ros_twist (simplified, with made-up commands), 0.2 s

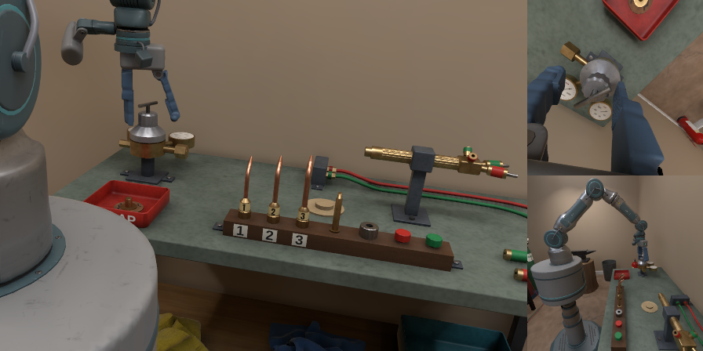R 621 -129 128, 1 0 -100, -1 100 0, 72. Camera -398 -164 404, 91 -22 -36, -20 -98 9

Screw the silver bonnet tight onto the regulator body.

twist: {linear: {x: -0.055, y: -0.018, z: 0.000}, angular: {x: 0.00, y: -0.01, z: 2.03}}
gripper: {position: 0.072}
